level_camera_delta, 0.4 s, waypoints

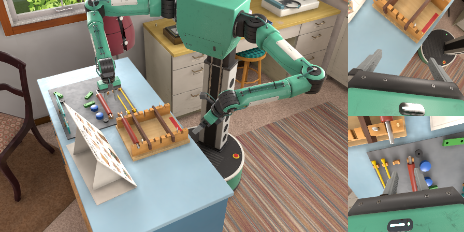R -328 1129 1455, 0 100 0, -90 0 -44, 38. L 130 1030 1154, -43 85 31, 57 -1 82, 110. Base. Camera 1267, 0 65 76, 100 0 0

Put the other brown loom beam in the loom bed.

R420530623500498500500 L500500500500500500500 B500500500
